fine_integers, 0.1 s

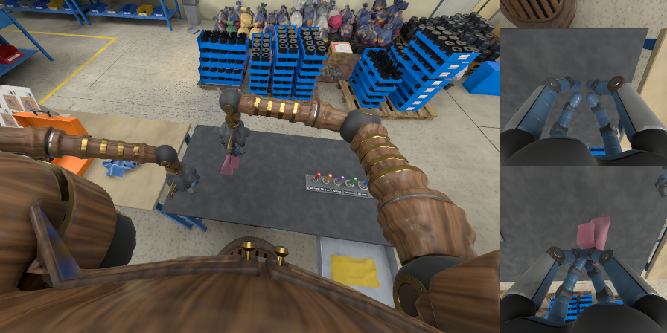R 564 150 1083, 0 1 -100, 71 71 1, 7, tips 0 -12 179, 9 -1 180, -2 14 182, -6 1 179. L 399 371 946, 0 -1 -100, -71 70 -1, 20, tips 0 20 179, 20 0 179, 0 -20 179, -20 0 179. Base. Camera 104 14 1742, 50 7 -86, 15 -99 0
56356,15022,108326,-12029,-28968,-155,652,0,-1232,17874,948,-80,17965,-192,1380,18160,-585,68,17852,39944,37126,94630,12062,-28973,153,1996,0,2000,17867,1964,8,17879,-17,-1955,17883,-1974,22,17870,0,0,0

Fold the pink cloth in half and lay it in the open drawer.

56350,15021,108335,-12028,-28970,-154,0,0,-137,17277,-773,19,16877,-18,-838,16891,940,-14,16878,39940,37125,94634,12061,-28972,154,1985,0,2004,17867,1940,-1,17905,-14,-1990,17899,-2001,14,17884,6,5,1
